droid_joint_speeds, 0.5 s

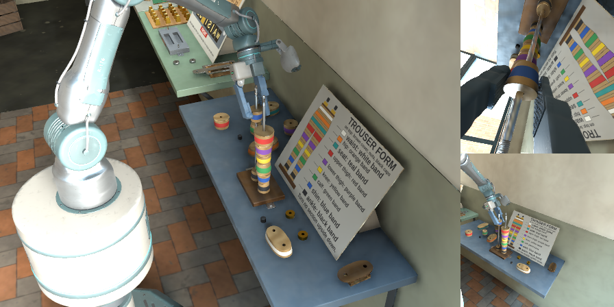R joints -12 22 105 -37 65 122, 535 -34 250, 0 -55 -83, 100 0 1, 36. Torso joints 109. Base. Camera -8 -1138 1041, 29 74 -60, 92 -39 -4

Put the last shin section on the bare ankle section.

[0.00, 0.37, 0.15, -0.21, -0.40, 0.39, 0.68, 0.000, 0.000, 0.000, 0.000]
